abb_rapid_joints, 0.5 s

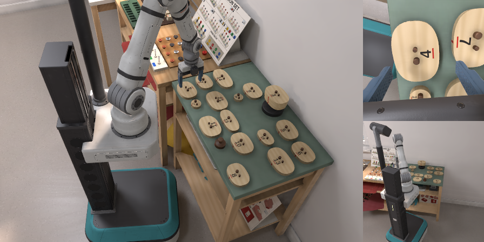R joints -46 27 129 -1 24 -65, 337 288 69, 1 0 -100, 93 36 0, 95. Torso joints 486. Base. Camera 182 -898 1156, 6 65 -76, 100 -8 1
MoveAbsJ [-46.2,26.9,129.3,-0.5,23.6,-64.5], vmax, fine, tool0;
g_MoveTo 95.1;
Set_torso [486.5];
Set_base [0.0,0.0,0.0];

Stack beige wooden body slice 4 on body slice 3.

MoveAbsJ [-48.1,28.5,130.3,0.3,21.1,-63.4], vmax, fine, tool0;
